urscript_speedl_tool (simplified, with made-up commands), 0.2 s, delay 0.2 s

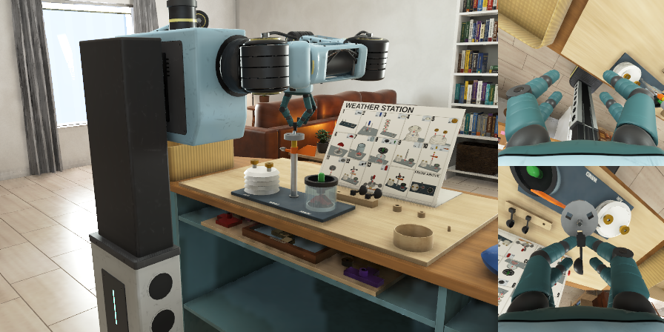R 138 182 1318, -3 100 8, -96 -5 28, 7, tips 18 -11 131, 19 12 132, -19 21 131, -19 -21 131. L -158 105 1503, 0 100 0, 97 0 -23, 60, tips 19 38 131, 19 -38 131, -19 -38 131, -19 38 131. Base. Camera 1292, 0 23 97, 100 2 0

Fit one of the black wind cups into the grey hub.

right: speedl(in_tool([-0.001, 0.002, 0.013, 0.00, 0.00, 0.00]), a=5)
right: rq_move(255)
right: set_thumb([0.000, 0.000, 0.000])
right: set_index([0.000, 0.000, 0.000])
right: set_middle([0.000, 0.000, 0.000])
right: set_ring([0.000, 0.000, 0.000])
left: speedl(in_tool([0.001, -0.002, 0.001, 0.00, 0.00, 0.00]), a=5)
left: rq_move(118)
left: set_thumb([0.000, 0.000, 0.000])
left: set_index([0.000, 0.000, 0.000])
left: set_middle([0.000, 0.000, 0.000])
left: set_ring([0.000, 0.000, 0.000])
set_base([0.000, 0.000, 0.00])
